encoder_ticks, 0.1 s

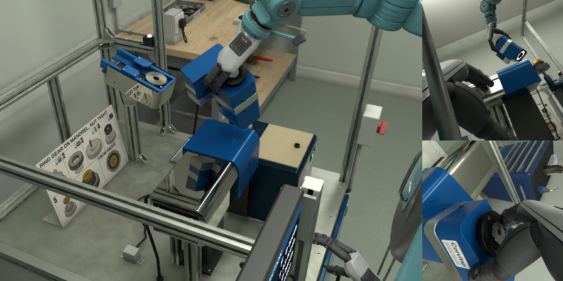R joints 109 -14 -92 47 83 -69 -32, 576 103 554, 53 -40 -74, 20 91 -36, 72, tips 16 4 125, 22 92 126, 5 91 126. L joints 5 37 -95 90 -103 -101 139, 249 162 210, 93 -19 -32, -35 -18 -92, 91, tips 15 6 124, 21 -100 126, 4 -100 126. Torso joints 465. Base. Camera 46 883 1030, 48 -66 -58, -81 -59 0
3287,1894,1006,2585,2988,1263,1682,72,16,4,125,22,92,126,5,91,126,2110,2471,966,3076,878,898,3635,91,15,6,124,21,-100,126,4,-100,126,465,0,0,2048

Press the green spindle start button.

3292,1893,1007,2587,2988,1258,1684,57,15,34,122,20,76,127,5,78,124,2026,2509,1070,3062,798,858,3693,90,15,6,124,21,-100,126,4,-100,125,465,0,0,2048
